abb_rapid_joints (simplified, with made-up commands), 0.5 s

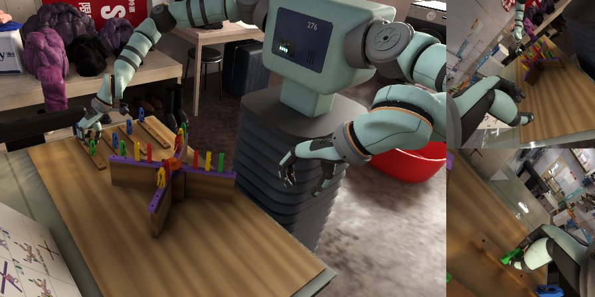R joints 56 59 -89 70 56 -26 64, 553 -376 70, 0 0 -100, 100 -1 0, 7, tips 13 24 104, 13 51 105, 5 36 62. L joints 38 87 -33 103 142 -78 -28, 417 336 341, 0 -1 -100, -34 94 -1, 31, tips 12 -18 104, 18 -61 105, 4 -62 105. Torso joints 358. Base. Camera 831 577 703, -56 -62 -55, -78 62 9
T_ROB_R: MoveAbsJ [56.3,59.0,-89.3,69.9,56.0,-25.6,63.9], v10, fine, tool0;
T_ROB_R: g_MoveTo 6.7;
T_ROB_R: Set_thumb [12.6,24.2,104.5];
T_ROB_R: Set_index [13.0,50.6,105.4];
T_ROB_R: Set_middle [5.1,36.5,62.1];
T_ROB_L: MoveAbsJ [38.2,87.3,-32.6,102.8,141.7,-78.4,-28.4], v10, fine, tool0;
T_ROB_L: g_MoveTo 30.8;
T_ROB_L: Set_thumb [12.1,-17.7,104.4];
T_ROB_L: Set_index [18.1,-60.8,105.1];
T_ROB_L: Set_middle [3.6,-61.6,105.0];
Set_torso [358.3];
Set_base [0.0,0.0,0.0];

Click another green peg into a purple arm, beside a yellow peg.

T_ROB_R: MoveAbsJ [58.7,62.4,-89.6,75.5,58.2,-27.7,62.7], v60, fine, tool0;
T_ROB_R: g_MoveTo 0.0;
T_ROB_R: Set_thumb [13.7,32.8,102.1];
T_ROB_R: Set_index [14.5,43.2,103.0];
T_ROB_R: Set_middle [5.2,36.6,57.0];
T_ROB_L: MoveAbsJ [38.1,87.4,-32.5,102.9,141.8,-78.4,-28.5], v10, fine, tool0;
T_ROB_L: Set_thumb [12.2,-17.5,104.5];
T_ROB_L: Set_index [18.1,-60.1,105.1];
T_ROB_L: Set_middle [3.6,-61.7,105.0];
